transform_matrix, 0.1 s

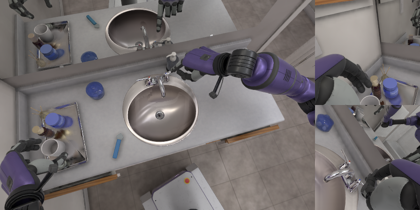R 799 -315 156, 2 -7 -100, 97 26 0, 0, tips 57 137 165, 50 186 217, 10 71 112, -17 65 102, -38 65 95. L 793 425 188, 33 -28 -90, -77 -63 -9, 98, tips 26 -19 218, 41 -144 219, 11 -144 219, -17 -70 116, -37 -68 104. Camera 523 83 963, 27 -20 -94, -50 -86 4
right matrix: -0.260 0.966 0.015 0.799 0.963 0.260 -0.067 -0.315 -0.069 -0.003 -0.998 0.156; gripper: 0.000; thumb: 0.057 0.137 0.165; index: 0.050 0.186 0.217; middle: 0.010 0.071 0.112; ring: -0.017 0.065 0.102; little: -0.038 0.065 0.095
left matrix: 0.546 -0.769 0.332 0.793 -0.722 -0.634 -0.279 0.425 0.425 -0.087 -0.901 0.188; gripper: 0.098; thumb: 0.026 -0.019 0.218; index: 0.041 -0.144 0.219; middle: 0.011 -0.144 0.219; ring: -0.017 -0.070 0.116; little: -0.037 -0.068 0.104

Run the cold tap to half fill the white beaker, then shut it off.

right matrix: -0.259 0.966 0.018 0.799 0.963 0.260 -0.067 -0.315 -0.069 0.000 -0.998 0.156; index: 0.051 0.193 0.213; middle: 0.010 0.071 0.111; ring: -0.017 0.065 0.103
left matrix: 0.609 -0.682 0.405 0.790 -0.620 -0.728 -0.294 0.443 0.495 -0.072 -0.866 0.171; gripper: 0.099; index: 0.042 -0.144 0.219; ring: -0.017 -0.071 0.116; little: -0.036 -0.068 0.104
